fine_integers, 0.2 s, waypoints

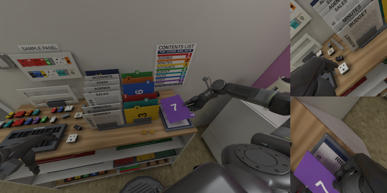R 373 -466 99, 26 91 -33, 10 -36 -93, 0, tips 16 41 124, 22 53 126, 5 51 125, -12 47 121, -27 49 109. L 359 268 144, 0 0 -100, -94 34 0, 96, tips 15 12 123, 21 -106 124, 4 -106 125, -13 -107 122, -28 -104 102. Base. Camera 74 -35 579, 67 -31 -67, -41 -91 1
37257,-46581,9894,-19175,824,-3251,0,1573,4102,12381,2205,5253,12626,476,5063,12492,-1175,4742,12142,-2742,4902,10871,35895,26753,14357,-18023,25724,-6,9600,1508,1198,12309,2108,-10566,12423,399,-10620,12530,-1252,-10689,12155,-2812,-10438,10221,0,0,0

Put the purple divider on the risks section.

37210,-46613,8446,-18379,771,-3413,0,1679,7703,10281,1786,2684,11319,486,4535,12248,-1070,4105,11821,-2739,4906,10871,35895,26742,14360,-18025,25726,-12,9600,1508,1198,12309,2108,-10566,12424,399,-10620,12530,-1252,-10689,12155,-2813,-10438,10221,0,-9,-1
